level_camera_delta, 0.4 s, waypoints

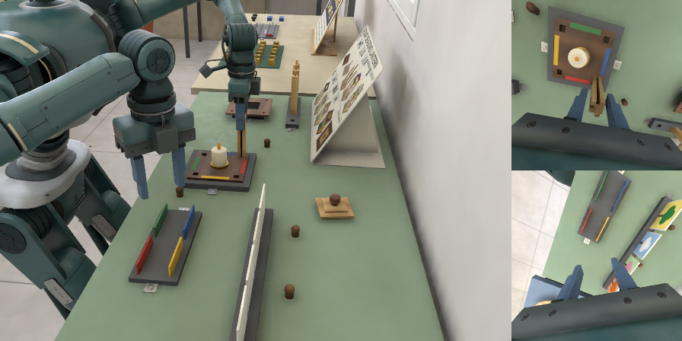R -147 407 650, 0 100 0, 83 0 56, 52. L -31 500 1095, 0 100 0, 11 0 99, 34. Base. Camera 621, 0 51 86, 100 -1 0

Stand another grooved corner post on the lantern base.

R500500500 L500486500500500500500 B500500500
